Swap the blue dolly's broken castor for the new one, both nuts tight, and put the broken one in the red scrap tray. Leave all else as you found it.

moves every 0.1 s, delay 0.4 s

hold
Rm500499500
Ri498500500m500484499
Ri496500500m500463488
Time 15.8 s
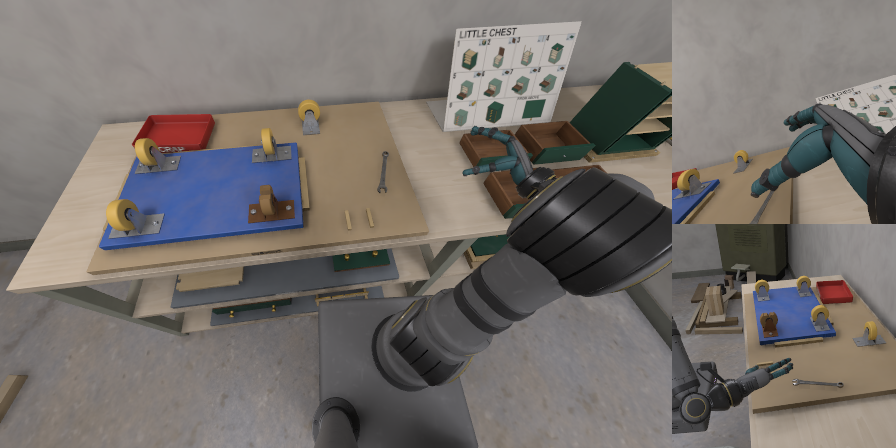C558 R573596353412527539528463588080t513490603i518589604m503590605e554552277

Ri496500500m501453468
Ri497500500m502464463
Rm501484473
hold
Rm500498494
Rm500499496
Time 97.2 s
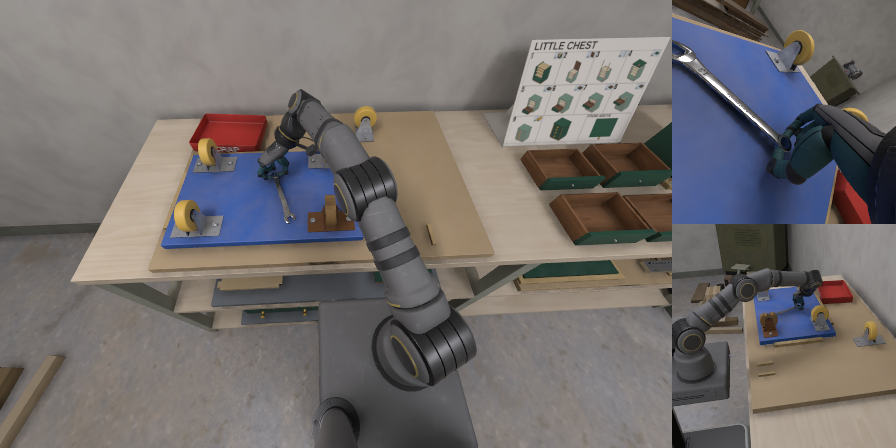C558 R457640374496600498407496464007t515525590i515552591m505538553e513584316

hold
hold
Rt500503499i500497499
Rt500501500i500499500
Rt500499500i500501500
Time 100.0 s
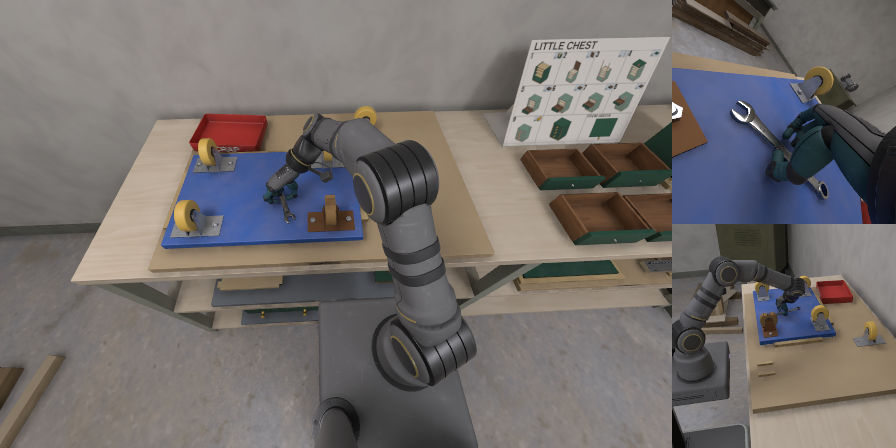C558 R464641354490599496409489461011t514522590i515556592m505537562e519565303

hold
Rt500504501i500495500
hold
R500500500t500504500i500495500
Rt501503500i501495500
Ri501495500
Rt501500500i500495500
Rt500499499i500498498
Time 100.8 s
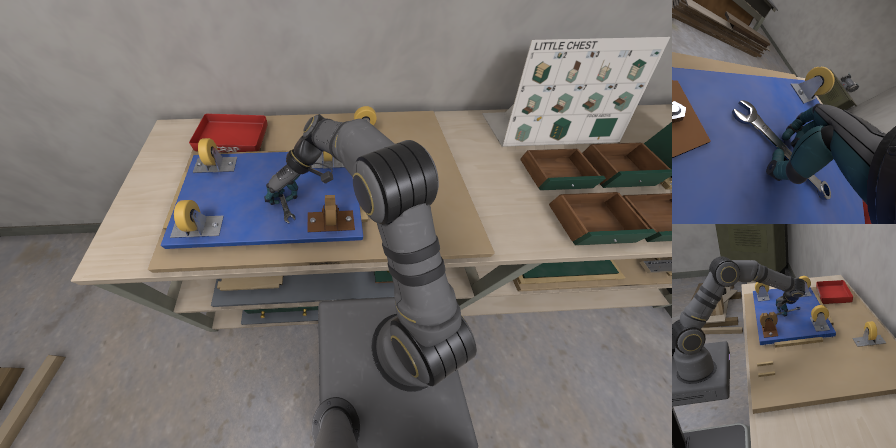C558 R465641354490599495409489461007t514525591i515553592m505537562e519565303

Rt500502498i501497497m500500498
Rm500500497
R502500501500502500500t500504499i500497499
Rm500500497
hold
Ri501496499m500500497
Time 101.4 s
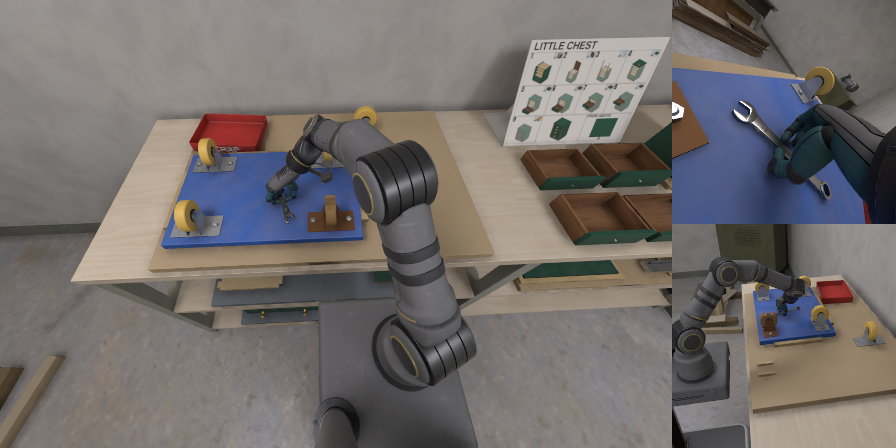C558 R464641353490599495409489460004t515526590i515548591m505537562e519565303

Rt501504499
hold
Rm500500498
hold
hold
R501498500i500495498m500501498
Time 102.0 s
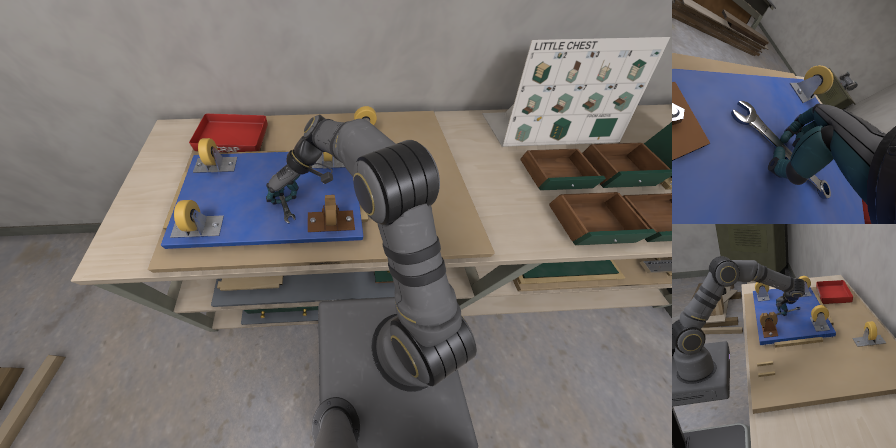C558 R465641354490599495408489462003t515527590i516548592m505537556e520565303

R501496500
R501489501
R501484502500498500500
R504484505500492500500
R508490508500485500500
R511496510500479500500
R512500512500477500500
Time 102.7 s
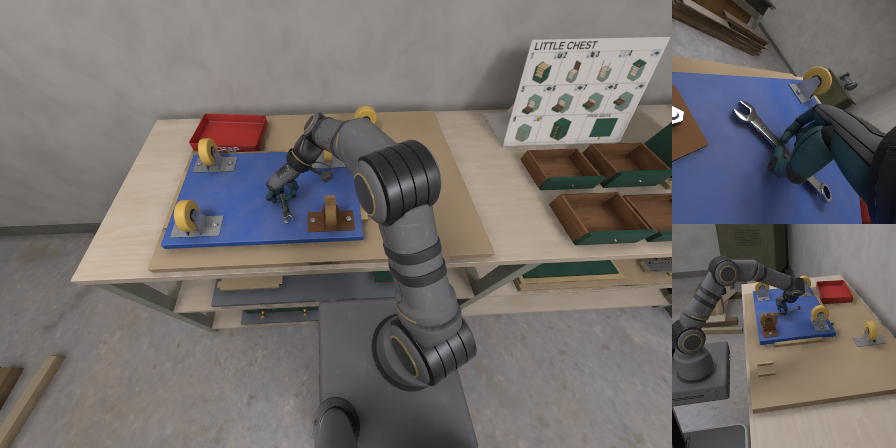C558 R465640354490599495408489462003t515527590i515548592m505538553e520565303

R515501512500477500500
R520502513500478500500
R530502513500482500500
R538502512499488500500
R544501510499496500500
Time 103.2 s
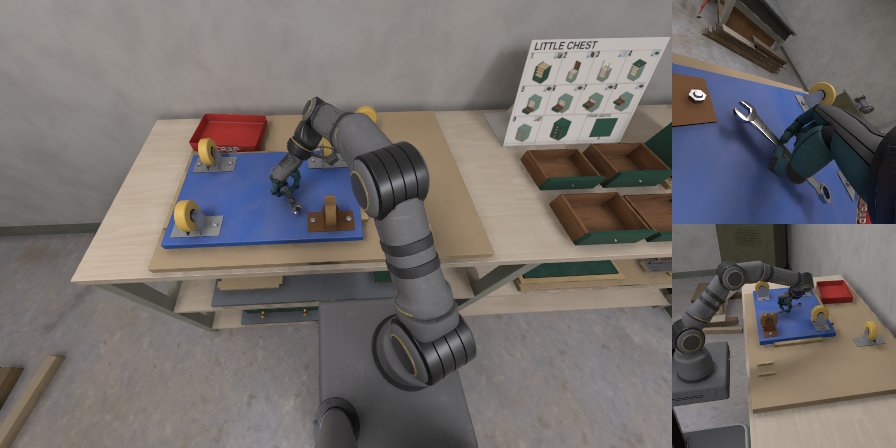C558 R468636357491599493421489440003t515527590i515548592m505538553e519569308

R546499507500503500500
R546499503500510500500
R544499500500515500500
R536499498500519500500e515478484
R528499497500522500500
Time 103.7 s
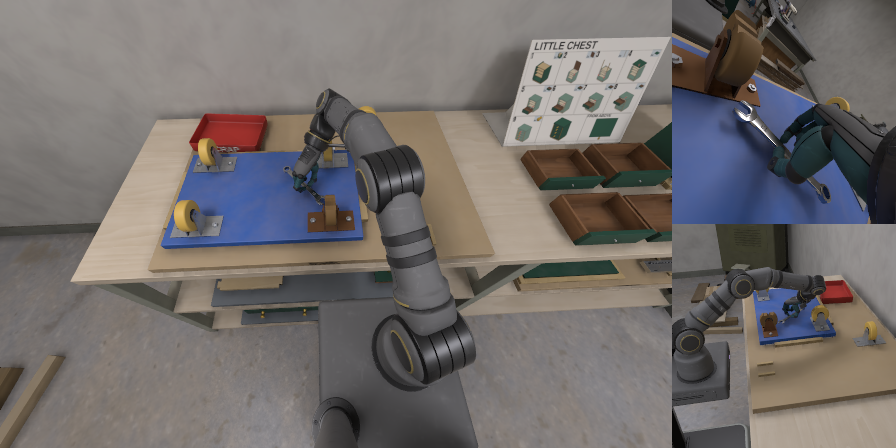C558 R482637362493599491434488426003t515527590i515548592m505538553e521576315

R521499496500523500500
R517499495500523500500
R514499495500523500500
R512499496500523499500
R511499496500523499500
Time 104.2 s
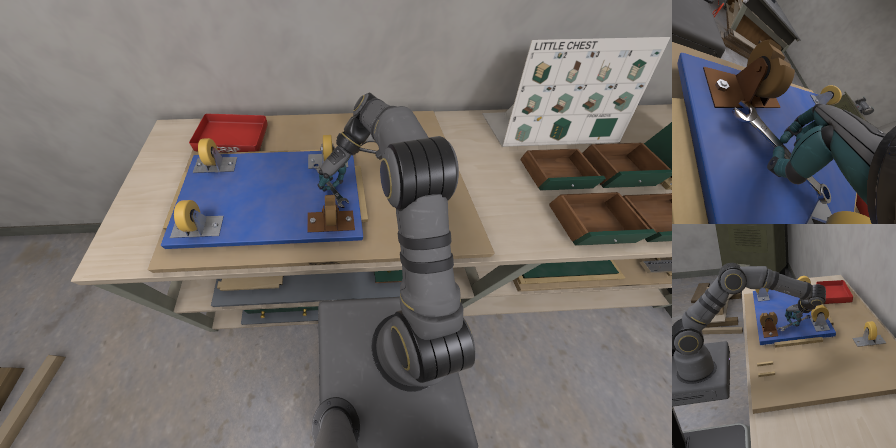C558 R497637362491599493419488442003t515527590i515548592m505538553e529568310

R510498496500523500500
R509498497500519500500
R507499498500515500500
hold
R502500499500504500500
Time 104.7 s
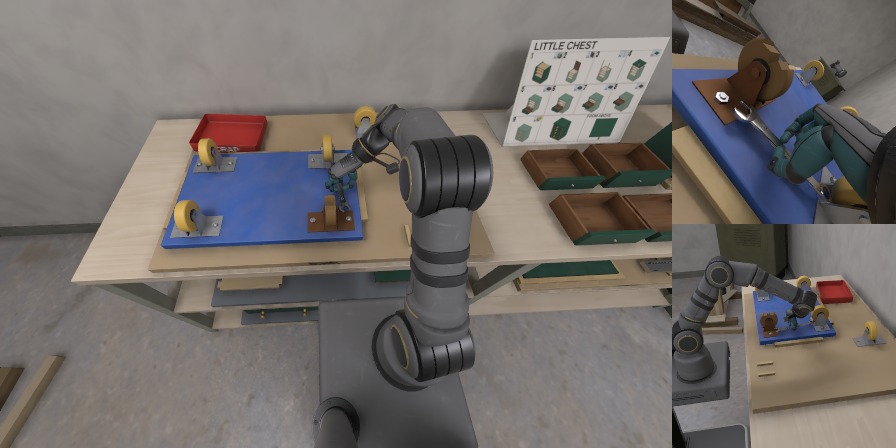C558 R503637360489599497403489476003t515527590i515548592m505538553e533561301

R501499500
hold
hold
hold
hold
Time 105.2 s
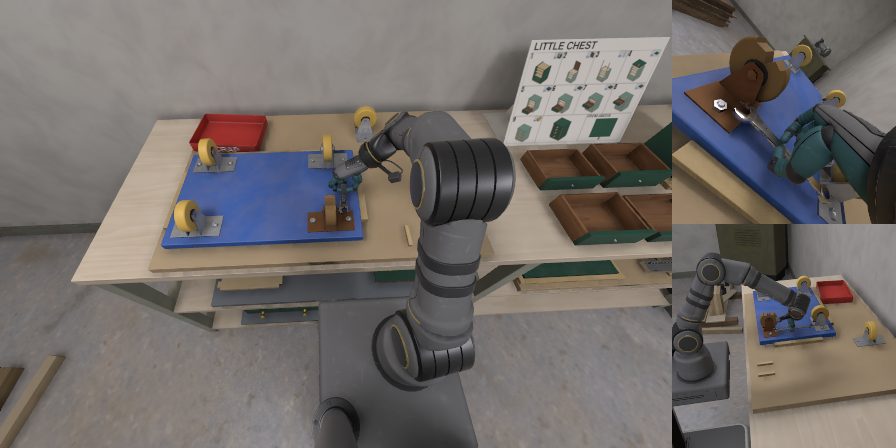C558 R506637360489599499401489493003t515527590i515548592m505538553e534557296

R501502500500498500500t499504498
R501504500500496500500
R502507499500494500500
R503508499500494500500
R503508499
R502506499
hold
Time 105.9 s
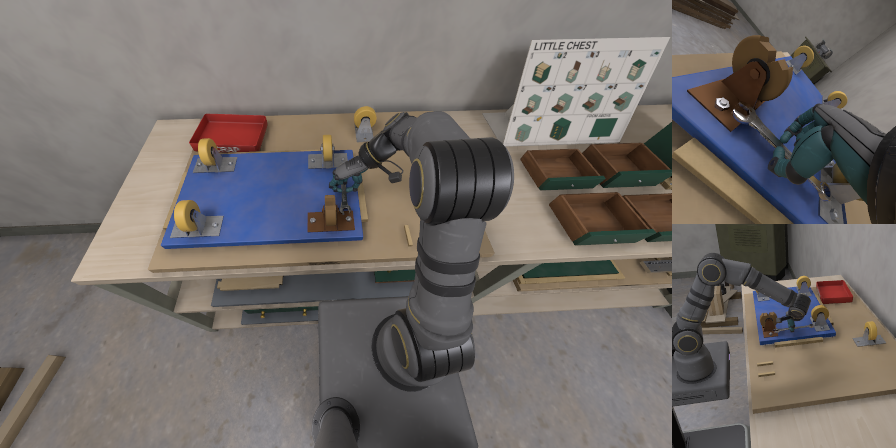C558 R506638360489599499401489490003t515527590i515548592m505538553e534557296

hold
hold
hold
hold
R501499500500502500500
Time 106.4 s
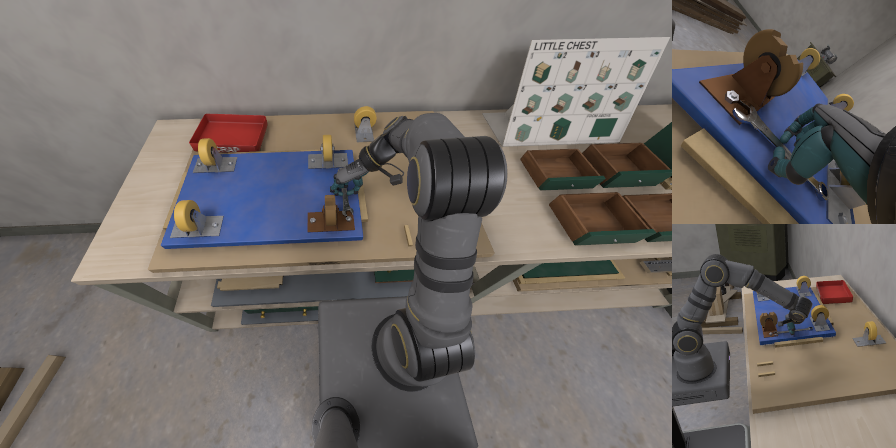C558 R506640359489599498402489486003t515527590i515548592m505538553e534559299

R502498499500505500500
R501499499500505500500
R500500498
hold
hold
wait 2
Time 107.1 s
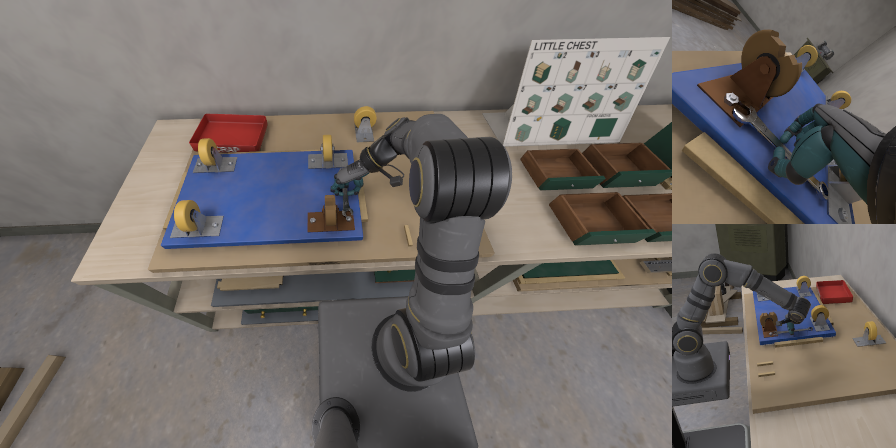C558 R507640359489599499401489491003t514527590i515548592m505538553e534558297

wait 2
R501500499
hold
R502500498
R502500497500501500500
R502500496
R502499495
R501499500
hold
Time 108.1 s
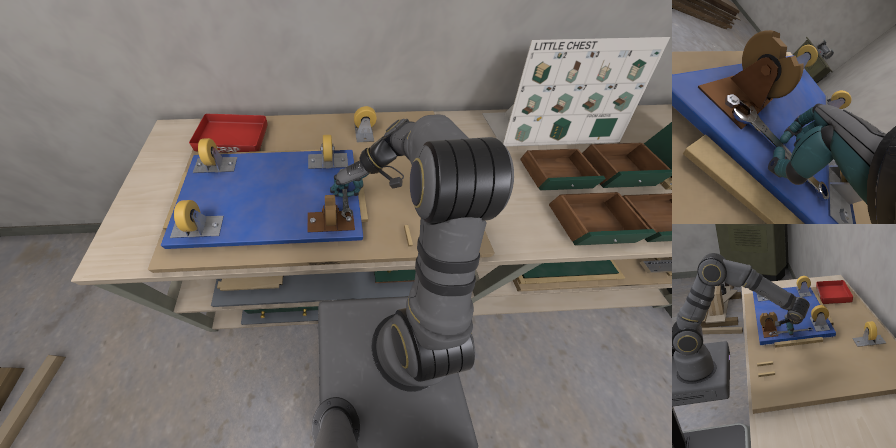C558 R507640358489599499401489491003t514527590i515548592m505538553e535558297

hold
hold
hold
hold
hold
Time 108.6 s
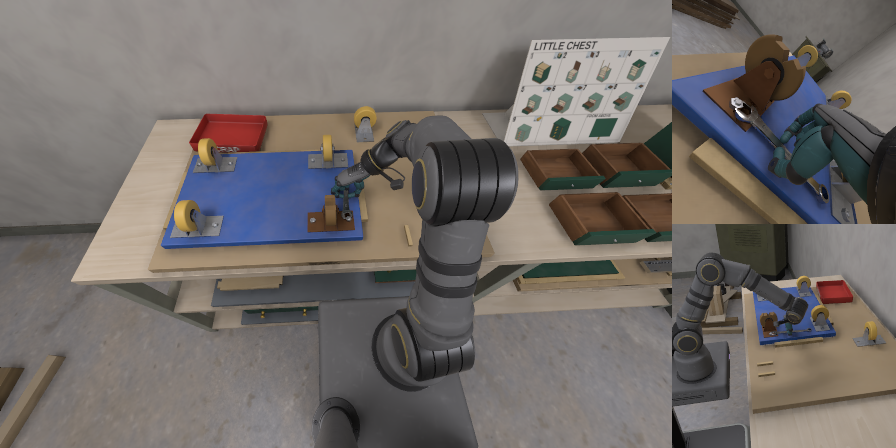C558 R507640357489599499401489492004t514526590i515548592m505538553e535557296

R500500501500498500500
R499500501500496500500
R498500501500496500500
R499500499
R500500498
R501500497
R502500496
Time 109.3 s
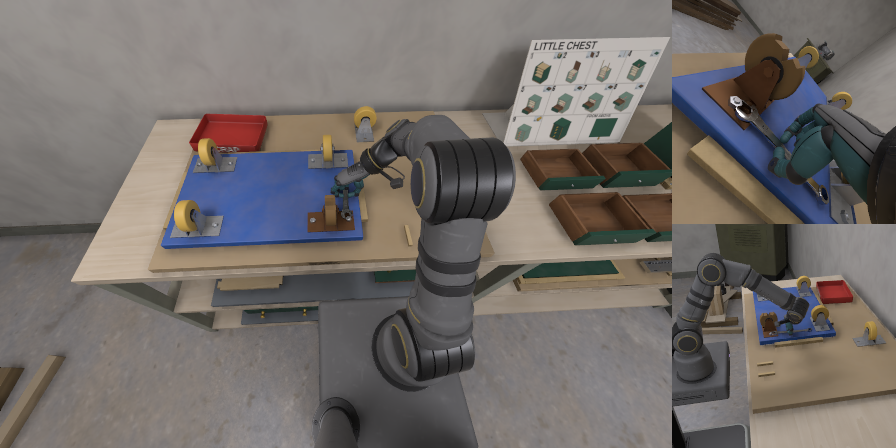C558 R507640358489599499401489489004t515526590i515548592m505538553e535557297

R502499495
R503499495
R502499495
R502500495
R502500495
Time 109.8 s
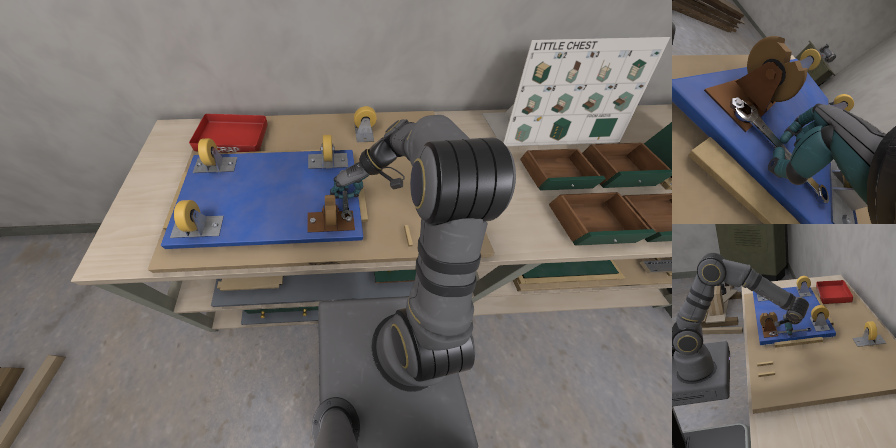C558 R507641356489599498401489488004t514526590i515548592m505538553e535557296

hold
hold
hold
hold
hold
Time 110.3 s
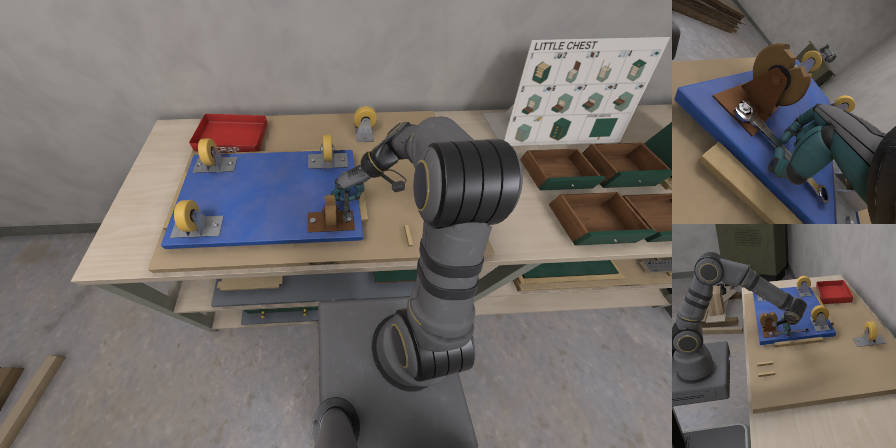C558 R507640354489599498401489488004t514526591i515548592m505538553e535556295

Rt500503499i501497498
Rt500501500i500499500
Rt500499500i500501500
Rt500498500i500502500
Rt500498500i500503500
Rt500497500i500503500
Ri499505500m500499504
Rt500500499m500500505
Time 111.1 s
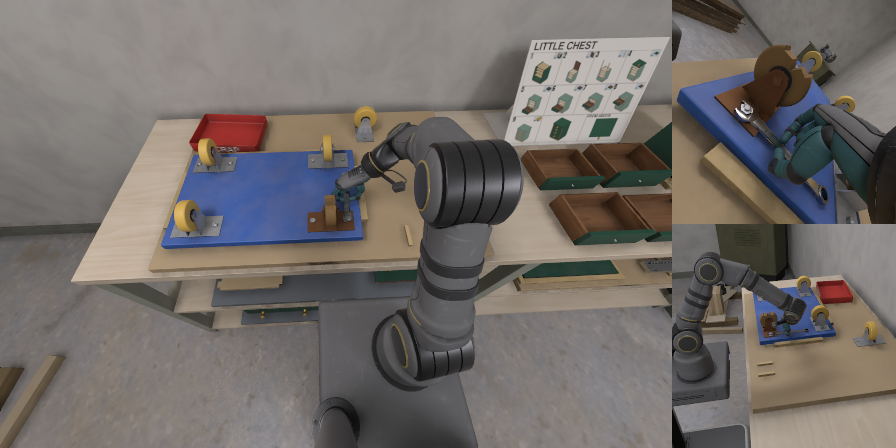C558 R507640354489599498401489488004t514526591i515548592m505538553e535556295

R500500501t500501500m500500505
R500501507500502499500m500500505
R500501515501504497500m500499504
R500502526501505495500m500499503
R499502533501505495500m500500502
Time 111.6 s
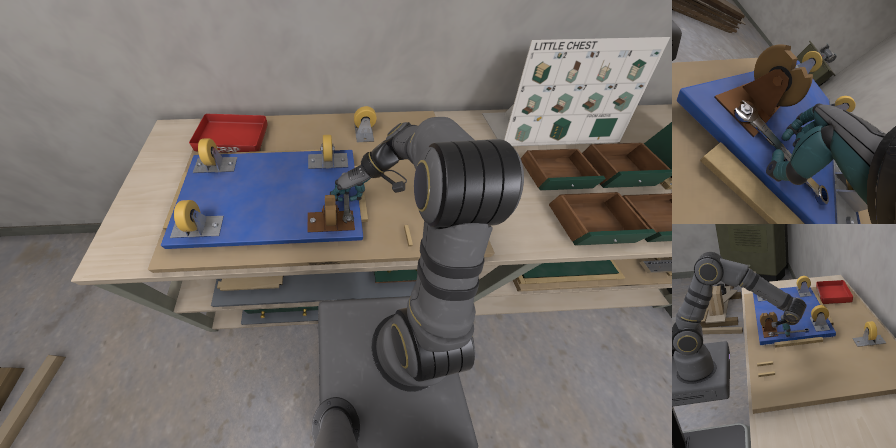C558 R507640354489599498401489488009t514523591i515553592m505537556e535556295

R498501533500503496500
R498500527500501497500
R497500516500498498500
R495500507501495499500
R491500501501492500500
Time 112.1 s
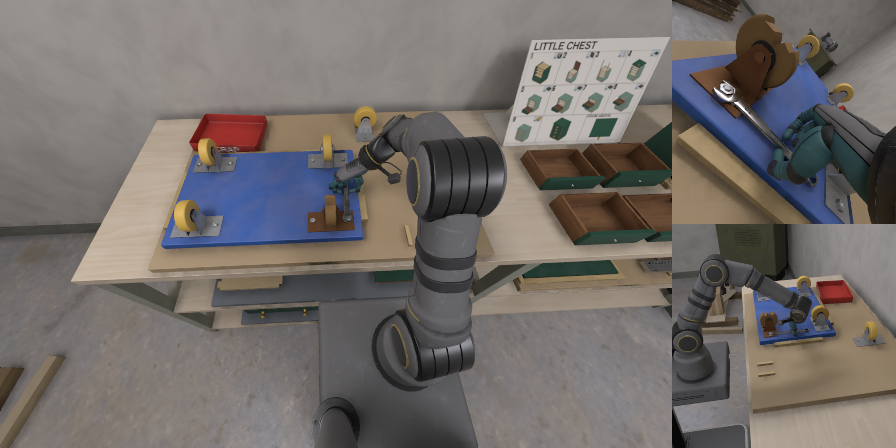C558 R507641363494600500400494493009t514524591i514555592m505536562e534559298

R488500498501489500500
R486500497500487500500
R485500496500485500500
R482500495500484500500
R482500494500483500500t500502499
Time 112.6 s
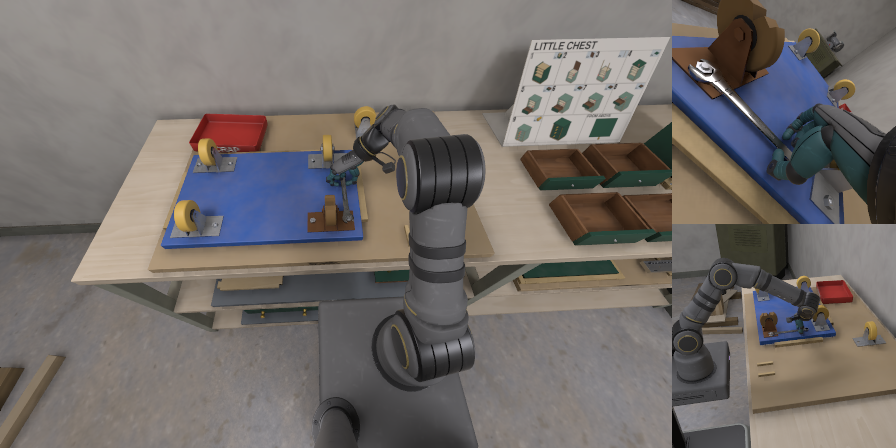C558 R505641368497600500401496487009t514524591i514555592m505537562e532562304

R484500494500484500500t500503499
R488500493499487501500
R496499490
R505499485499497502500t501500500
R512499477499501504500t500499500
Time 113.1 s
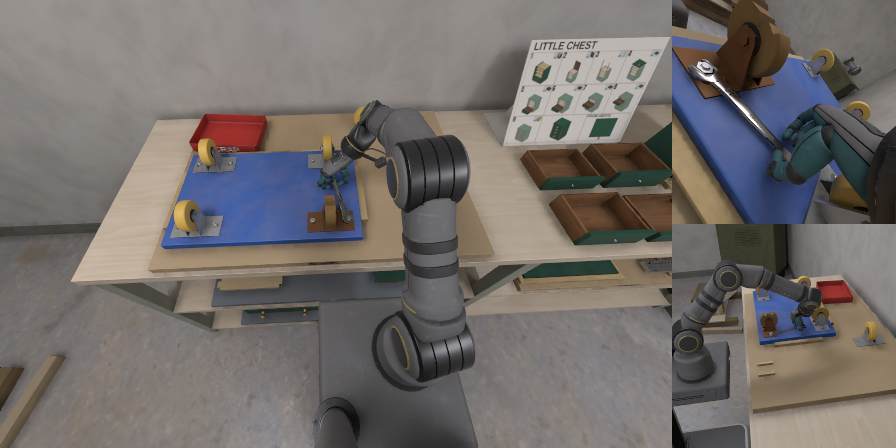C558 R498641367497600499406497465010t514523591i514555592m505537562e530565307

R516499472498502505500
R515499472497502505500
R512499478498502504500
R507499487
hold
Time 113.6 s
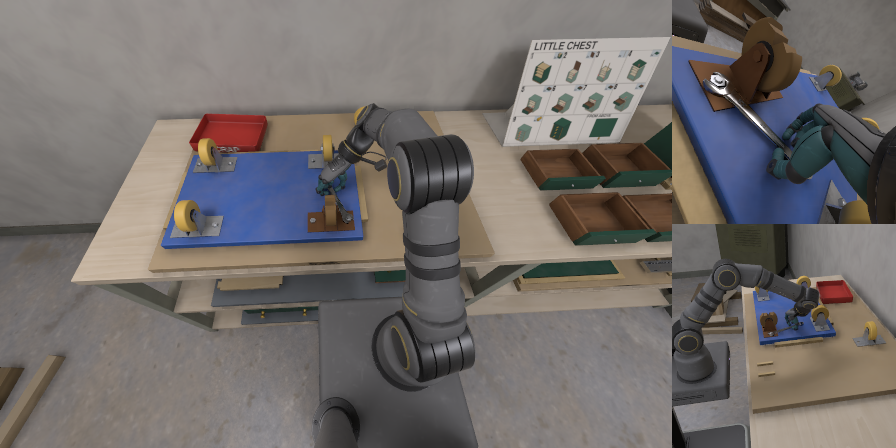C558 R498641360494600498410493458008t515524590i514555592m505537562e530564306

hold
hold
hold
R501500500t500503500i500496500
R501500499t500505500i501495500
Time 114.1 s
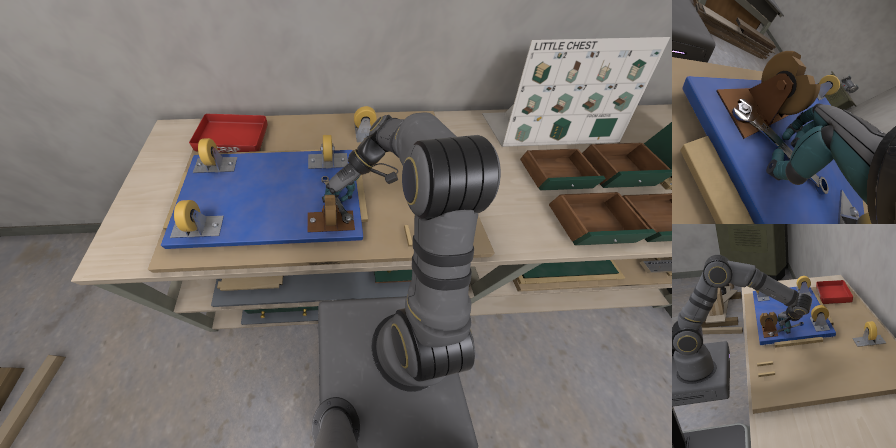C558 R502641353489599496409489460009t514524590i514555592m505537562e533560300

Ri501495500
hold
Rt500498499i500499499
Rt500500499i500497498m500500499
Rt501502498i501495497m500500497
Rt501502499i501497498
Rt501503499i501496499m500500497
Rt500503499m500500497
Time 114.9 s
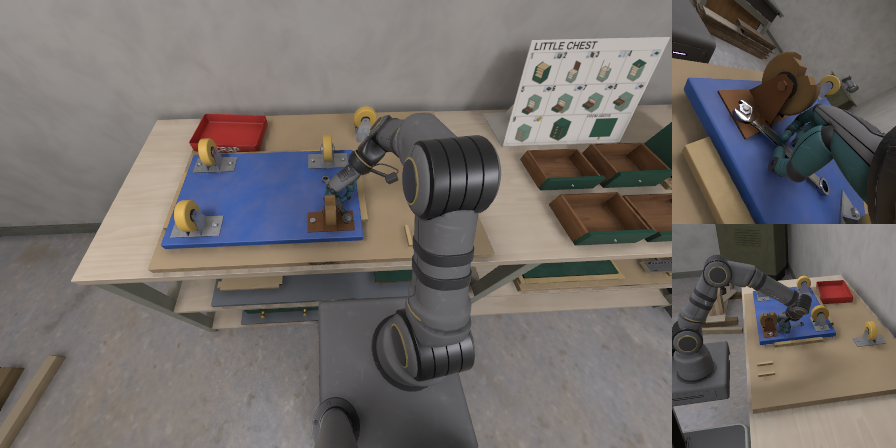C558 R502641353489599496409489460003t514527591i515550592m505537562e533560300

hold
Rm500500497
hold
hold
R499500501
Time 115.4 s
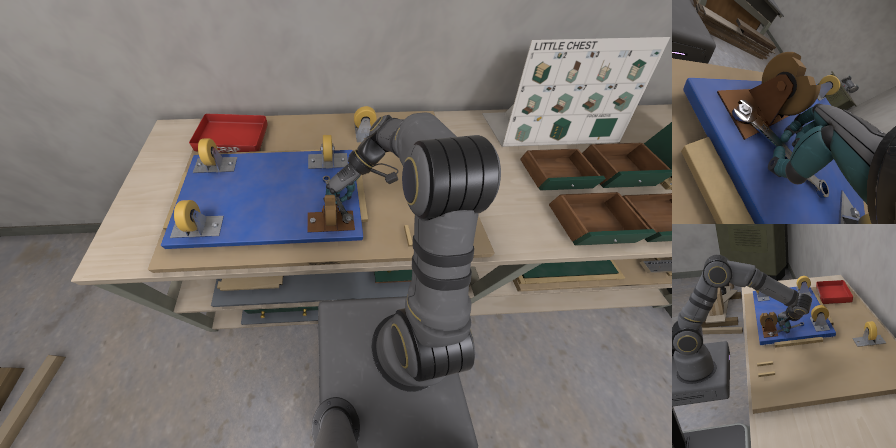C558 R502641353489599496409489460003t515527590i516549591m506537558e533560300

R498500503
R495499507
R493498510500499500500
R491495515500496500500t500504498i500496498m500501499
R489492519500491500500
R487491521500485500500e488520523
R484491520500480500500t500505499i501495498m500500498
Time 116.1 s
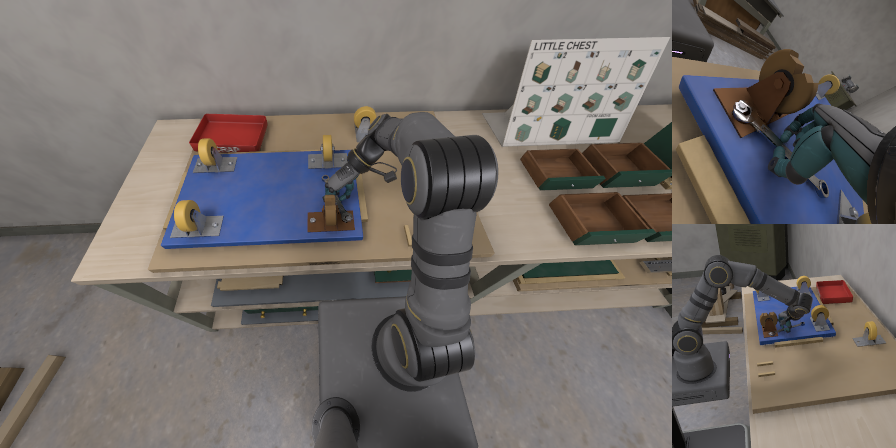C558 R501641354490599496409489460003t515527590i516549591m506537555e533560301

R476493514500477500500
R468496507500477500500
R460498500500480500500
R456499495500484500500
R455499490500488501500
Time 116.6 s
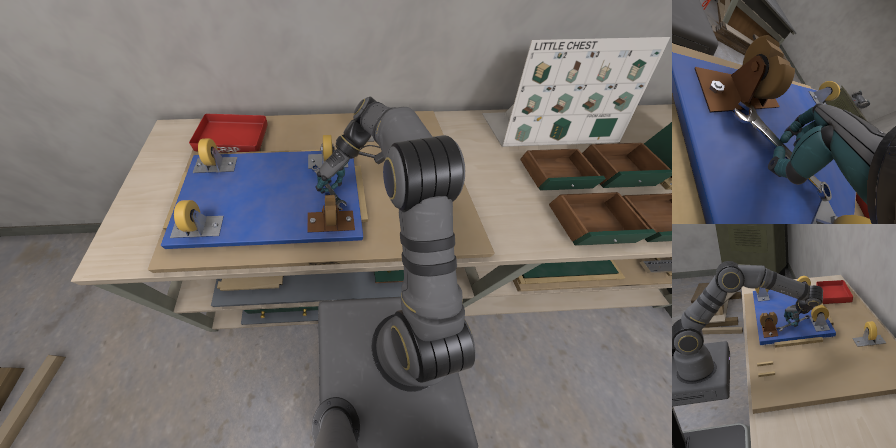C558 R495638362491599494418489444003t515527590i515549592m506538554e530567308

R457500486500490501500
R461500483500489501500
R464501481500487500500
R467501480500485500500
R469502480500484500500
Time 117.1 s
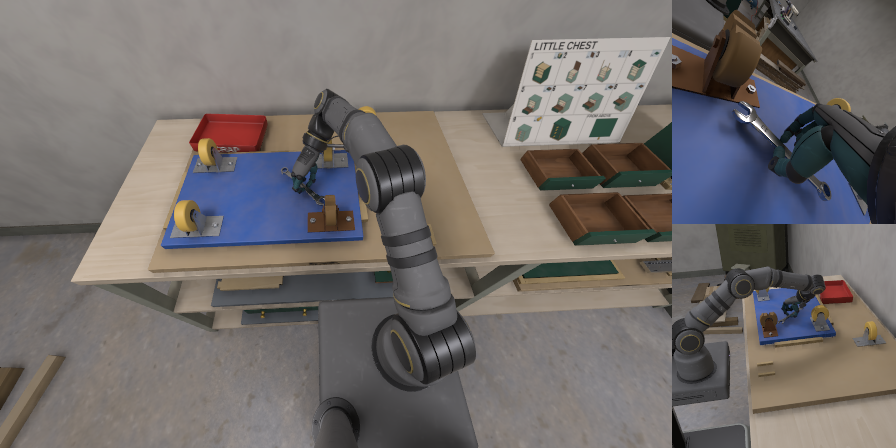C558 R478637361493599491436489424003t515528591i515549592m506537553e521576315

R473504484500487501500
R478507490500492501500
R485508497
R492507502500501500500
R497504503
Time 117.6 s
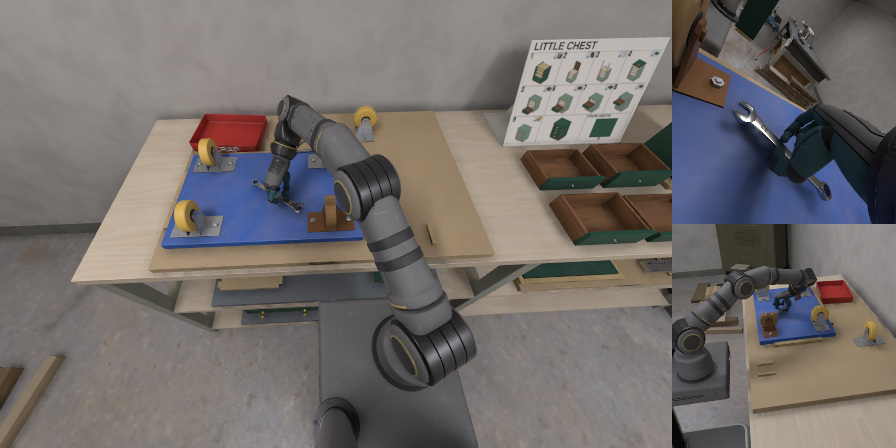C558 R462638352495599490453489412003t515528591i515549592m506537553e513581315

R500502502
hold
hold
Rt500502499i500497499
Rt500500499i500500501
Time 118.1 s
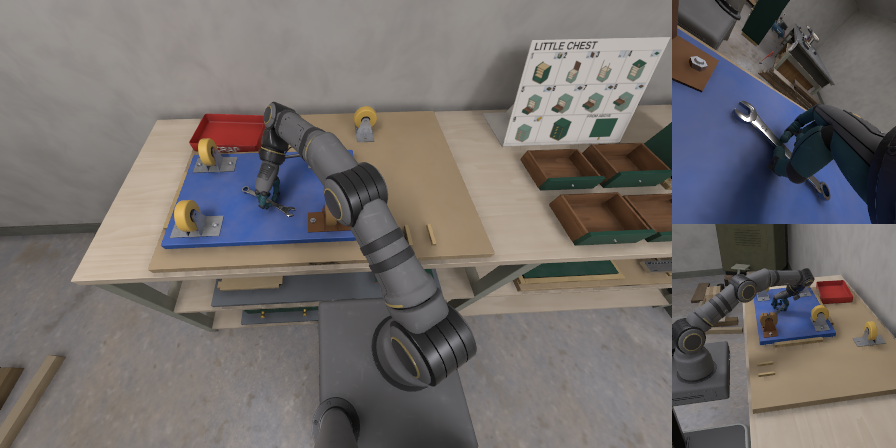C558 R457641351495599489456488411003t515528591i515549592m506537553e509586316

Rt500499500i500501500
Rt500498500i500502500
Rt500497500i500503500
Rt500497500i500504500
Ri499505500m500499504
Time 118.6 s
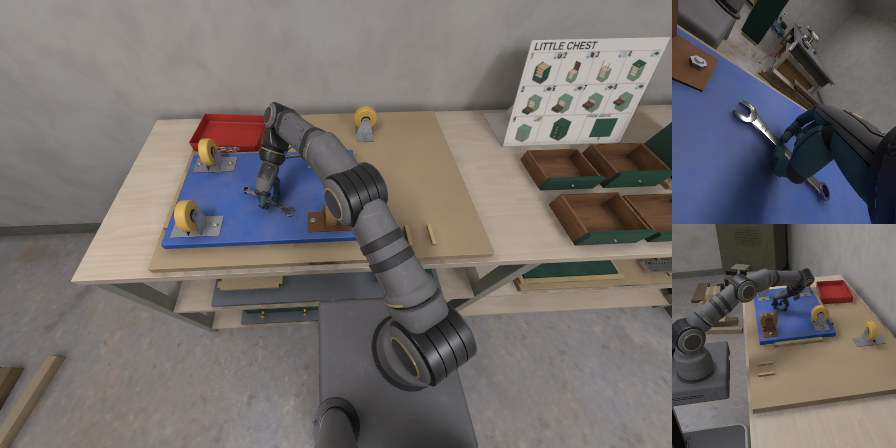C558 R457641352495599490456488411003t515527591i515549592m506537553e509586316

Rm500499506
Rm500499506
Ri500501499m500500505
Ri500500499m500500504
hold
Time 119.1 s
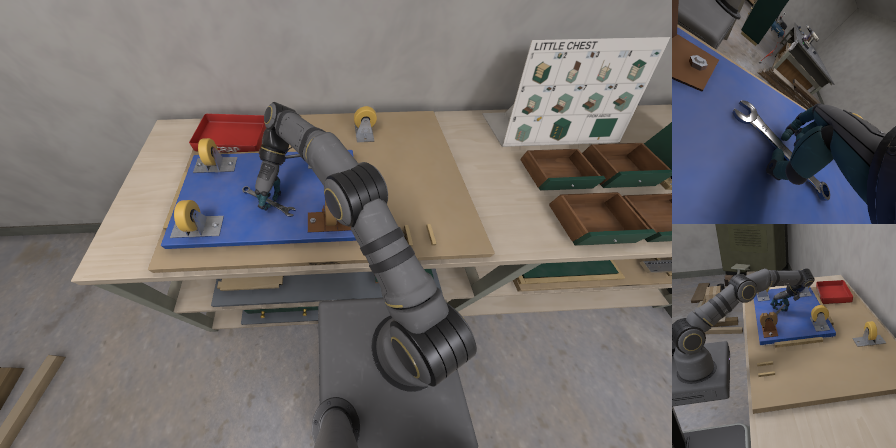C558 R457641352495599490456488411009t515524591i515554592m506537555e509586316

R501496500
R501489500
R502479501500507500500
R504468502500520500500
R506462503500533500500e520453477
R508462504500542500500e523447468
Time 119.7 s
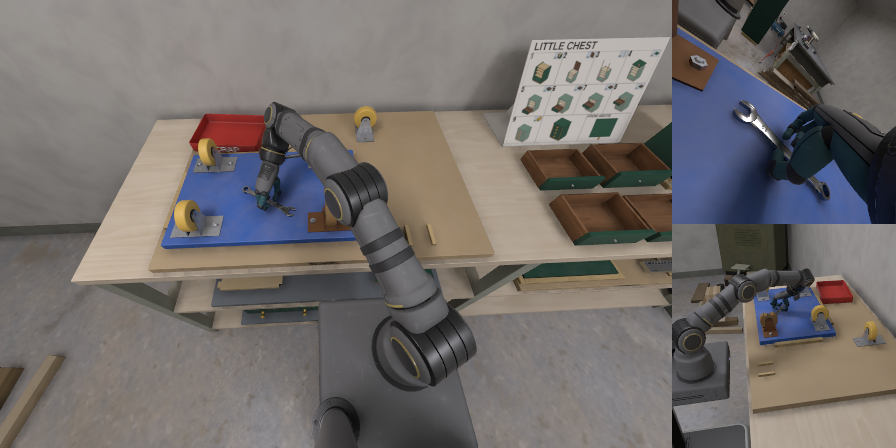C558 R457641352495599490456488411009t515523591i514555591m506536562e509586316

R509466506501545500500
R511470509501547500500
R514473513501547499500
R517477518501547498500
R520482523502546497500
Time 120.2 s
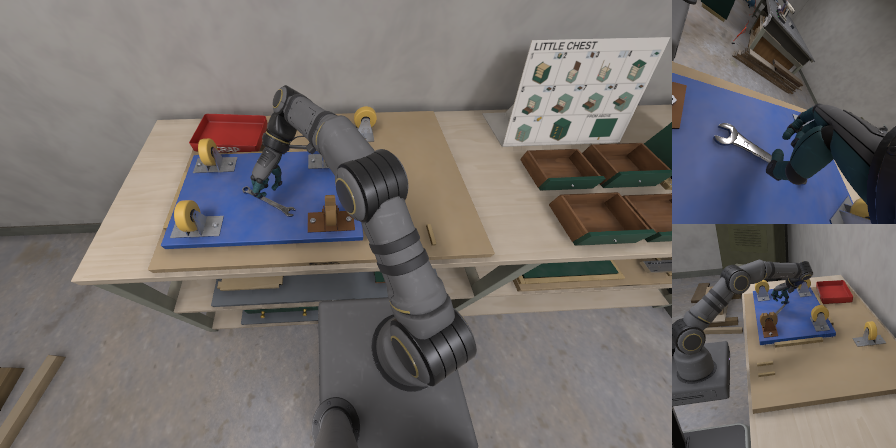C558 R458630352493599491435489425009t515523591i514555591m506536562e515573309

R522486528502546496500
R525490533503546495500
R527492536503546495500
R528493537503547494500
R528493537503547494500
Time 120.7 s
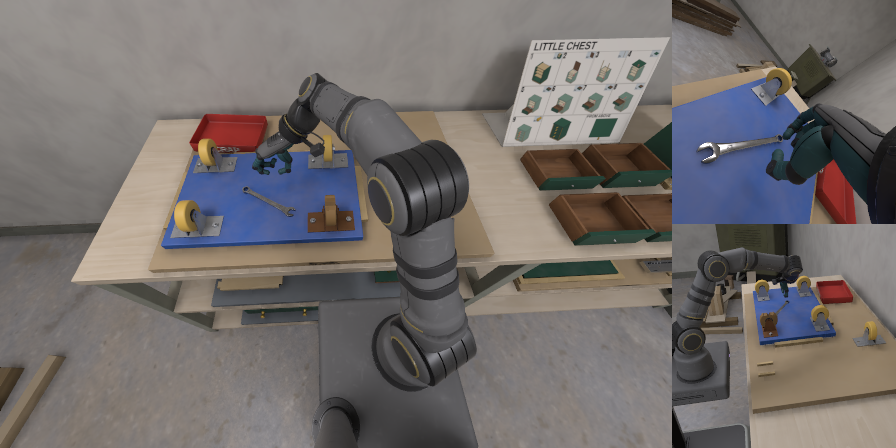C558 R464618359492600500401492491009t515523591i514555591m506536562e524558294

R527494538503546494500
R527494539503546494500
R527494539503546494500e472511505
R527494539503547493500
R524494535503543493500
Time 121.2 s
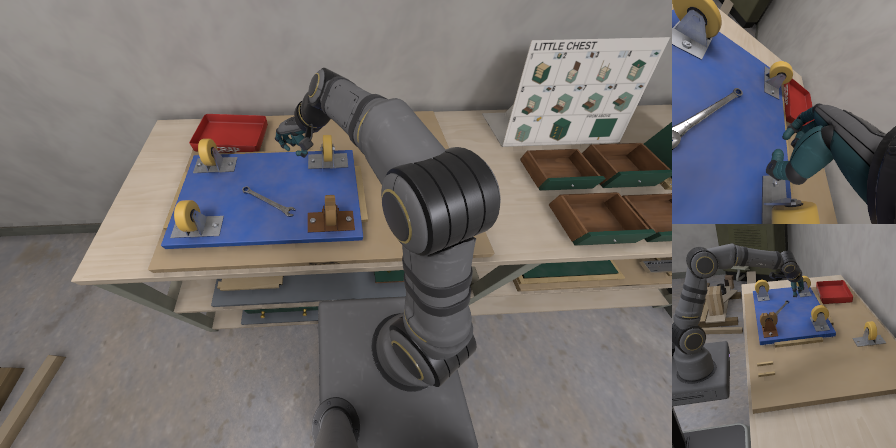C558 R476615374502600505418499557009t515523591i514555591m506536562e525554287

R520495529502535494500
R514497520502524496500
R508498511501513497500
hold
hold
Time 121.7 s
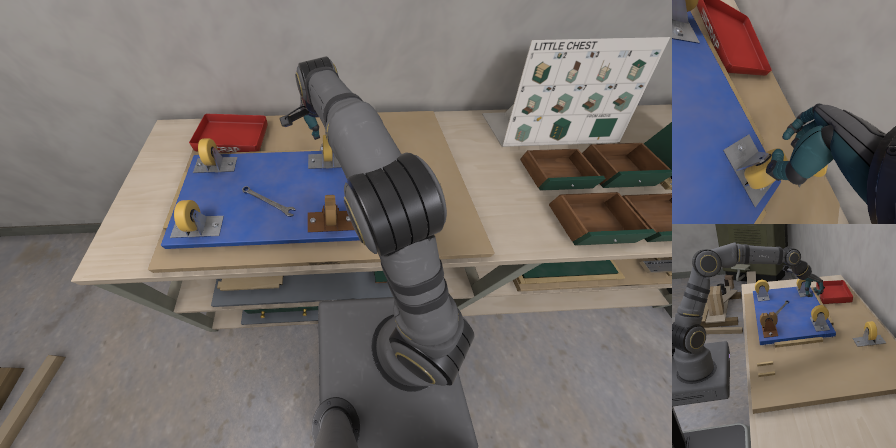C558 R487612390513599503473501596009t515523591i514555591m506536562e515559290

hold
B499500500
B493501500
B481503500
B467505501
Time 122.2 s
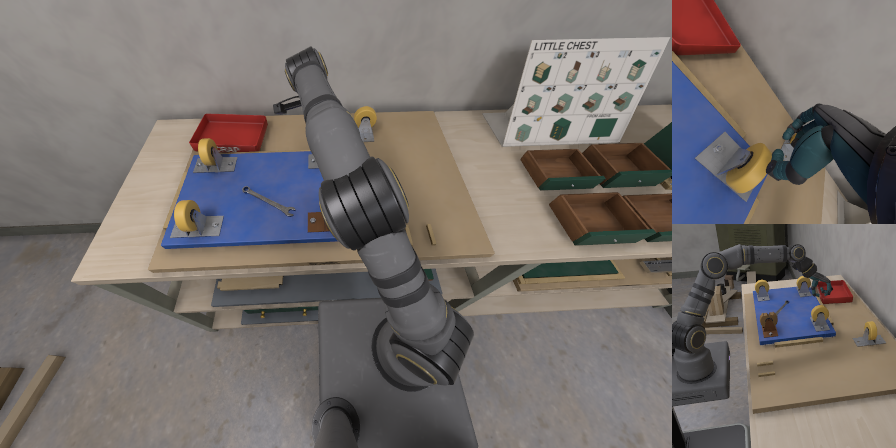C558 R491611395517599501494500600009t515523591i514555591m506536562e509564293

B454507501
B445508501
B439509501
B436510501
B438510501
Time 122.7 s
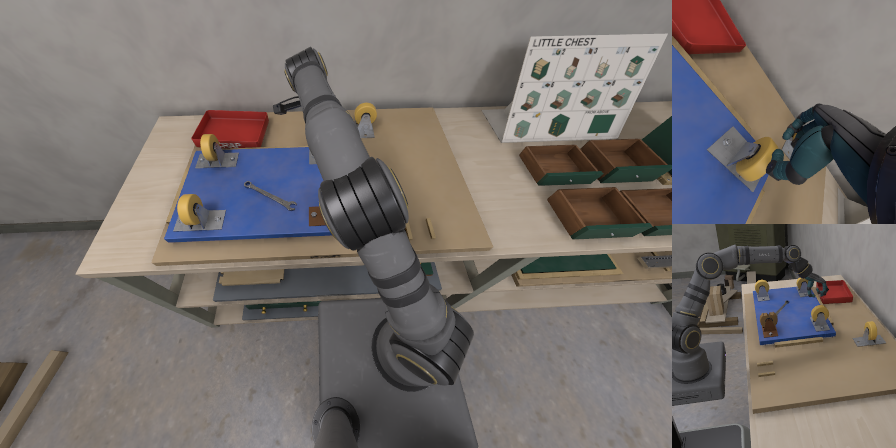C558 R491611395517598501494500600009t515523591i514555591m506536562e509564293

B443509501
B451507501
B462505501
B476503501
hold
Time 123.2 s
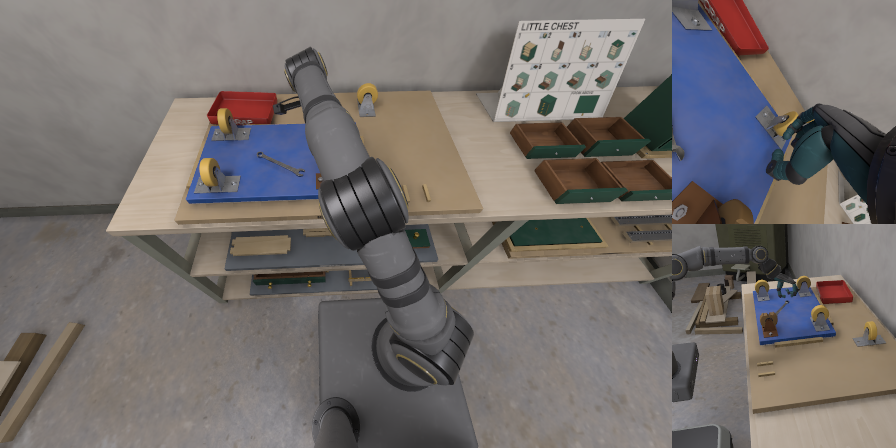C558 R491611395518598501494500600009t515523591i514555591m506536562e509564294

hold
hold
hold
hold
R501500500
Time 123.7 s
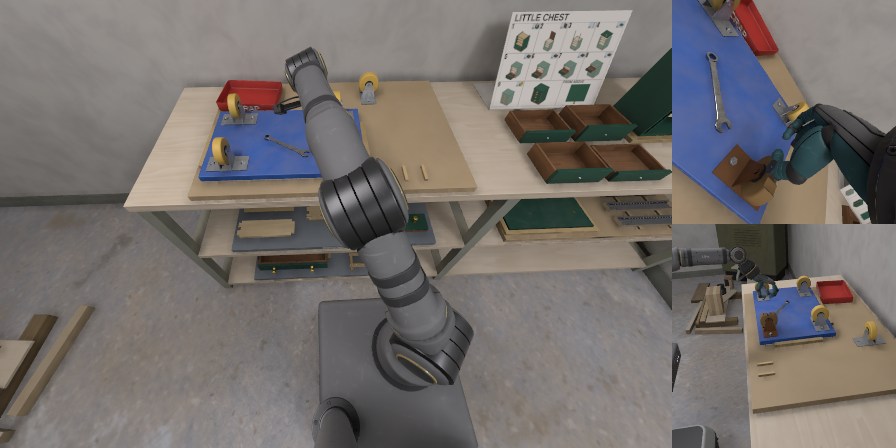C558 R491611396518598501494500600009t515523591i514555591m506536562e509564294

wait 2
R501501500
R502507499500500499500
R502514498500500497500
R503525497500500494500
R504534495501501492500
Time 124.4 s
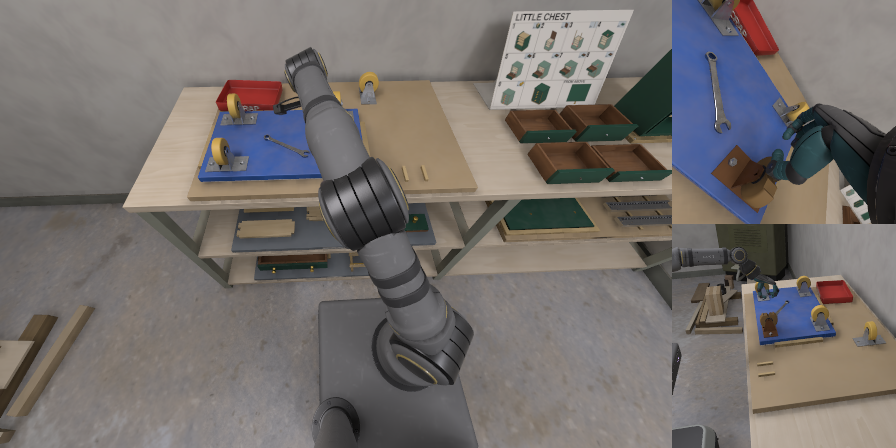C558 R491611395518598501494500600009t515523591i514555591m506536562e509564293

R505540495501501491500
R505541494501501491500
R505535495500500492500
R504527496500500494500
R503515498500500496500
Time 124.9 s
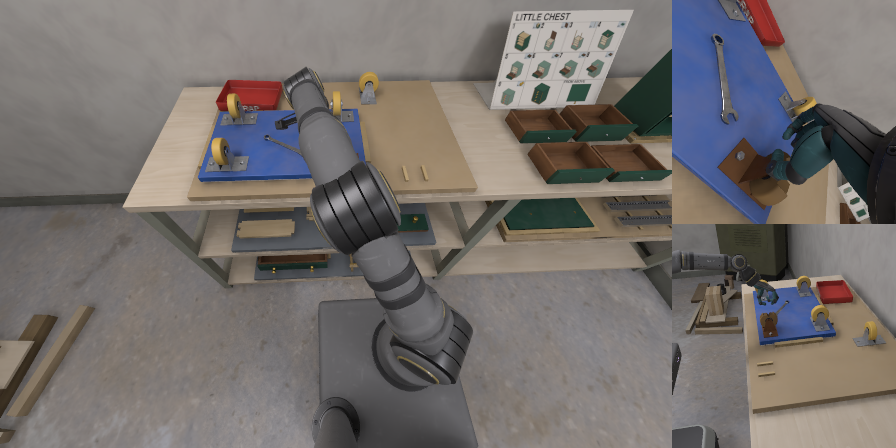C558 R492620394524597501494500600009t515523591i514555591m506536562e507565293

hold
R501501500
hold
hold
hold
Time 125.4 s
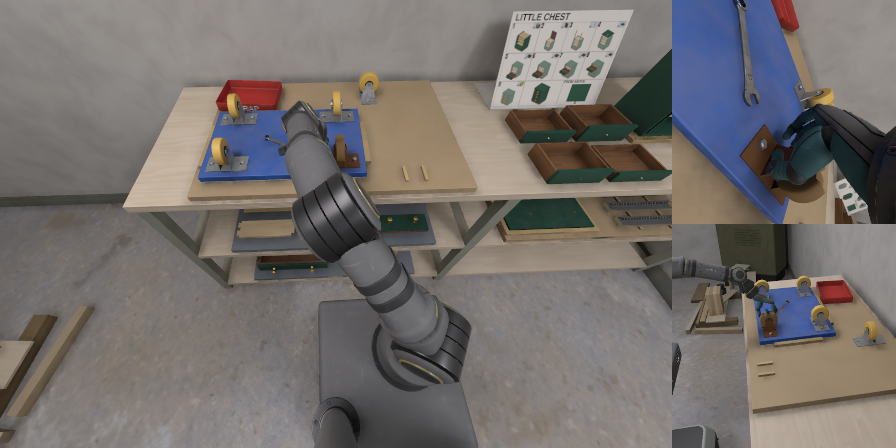C558 R494633392534594502495500600009t515523591i514555591m506536562e502568292

hold
R505504500
R508508499
R511514497
R511517496
R509516496
R505513496
R502507497
